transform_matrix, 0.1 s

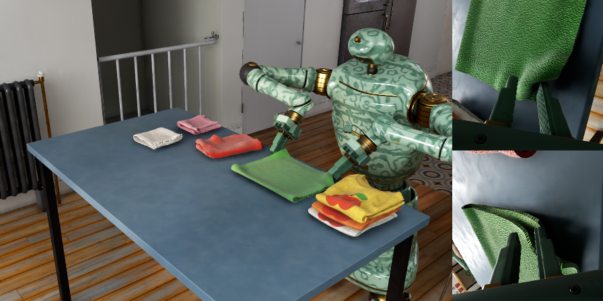R 548 -121 833, 69 6 -72, -72 -1 -69, 18. L 539 144 837, 63 -35 -69, -74 0 -68, 24. Base. Camera 1763 1037 1553, -59 -70 -40, -77 64 0
right matrix: 0.051 -0.722 0.690 0.548 -0.998 -0.008 0.065 -0.121 -0.041 -0.692 -0.721 0.833; gripper: 0.018
left matrix: -0.235 -0.736 0.634 0.539 -0.936 -0.005 -0.353 0.144 0.263 -0.676 -0.688 0.837; gripper: 0.024
base: 0.000 0.000 0.000

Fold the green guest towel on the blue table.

right matrix: 0.051 -0.725 0.687 0.545 -0.998 -0.007 0.066 -0.121 -0.043 -0.689 -0.724 0.833
left matrix: -0.236 -0.736 0.634 0.538 -0.936 -0.005 -0.353 0.144 0.263 -0.676 -0.688 0.837
